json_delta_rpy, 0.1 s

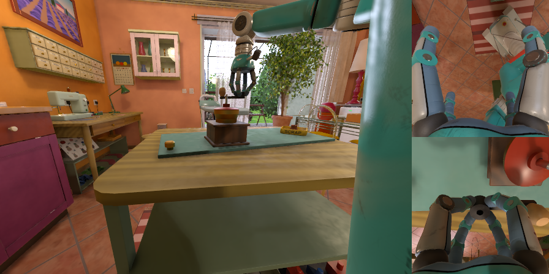R 437 -546 960, 0 -1 -100, 97 23 0, 20, tips 0 -18 122, 17 0 123, 0 16 123, -16 0 123. L 411 84 1207, 0 0 -100, 0 -100 0, 126, tips 0 73 123, 73 0 123, 0 -73 123, -73 0 123. Base. Head -45 14. Camera 145 -66 924, 69 -69 -24, -71 -71 0

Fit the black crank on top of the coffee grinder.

{"right": {"position": {"x": -1.0, "y": 19.9, "z": 9.8}, "grip": 0.04}}
